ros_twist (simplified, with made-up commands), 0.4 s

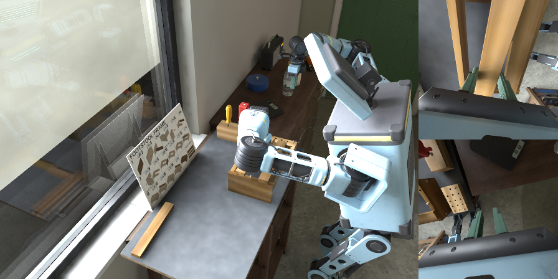R 409 -388 1128, -1 1 -100, 1 -100 -1, 22. L 435 52 1013, 0 1 -100, -99 15 0, 41. Base. Camera 40 1221 2078, 37 -69 -62, -90 -44 -4

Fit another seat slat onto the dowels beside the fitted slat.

right_twist: {linear: {x: 0.000, y: 0.000, z: 0.000}, angular: {x: 0.00, y: 0.00, z: 0.00}}
right_gripper: {position: 0.022}
left_twist: {linear: {x: -0.022, y: -0.081, z: -0.045}, angular: {x: -0.01, y: 0.00, z: 0.33}}
left_gripper: {position: 0.032}
cmd_vel: {linear: {x: 0.000, y: 0.000}, angular: {z: 0.000}}
